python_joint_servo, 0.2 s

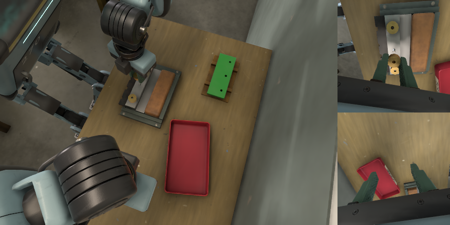R joints 151 51 -101 98 -72 98 -43, 518 -287 201, 0 0 -100, -100 0 0, 66. L joints 134 14 -92 109 100 -87 169, 405 -8 95, -1 -1 -100, 96 -29 -1, 22. Torso joints 308. Base. Camera 597 -279 663, -12 32 -94, 94 33 0
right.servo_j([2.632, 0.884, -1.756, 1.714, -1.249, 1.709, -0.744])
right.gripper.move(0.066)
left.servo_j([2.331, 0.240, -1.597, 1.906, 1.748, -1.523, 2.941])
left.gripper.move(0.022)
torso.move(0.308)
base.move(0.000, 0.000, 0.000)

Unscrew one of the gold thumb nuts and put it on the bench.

left.servo_j([2.309, 0.263, -1.578, 1.925, 1.726, -1.544, 2.650])
left.gripper.move(0.000)
